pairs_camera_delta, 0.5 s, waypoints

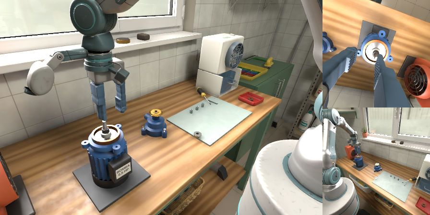R -159 19 537, -6 87 48, -73 29 -62, 44. Base. Camera 539, 3 -86 -50

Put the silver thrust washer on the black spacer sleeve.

position x=+151 y=-40 z=+93 rotation rx=+1.4 ry=+0.8 rz=-1.3 | base forward=+0 left=+0 turn_left=+0.0
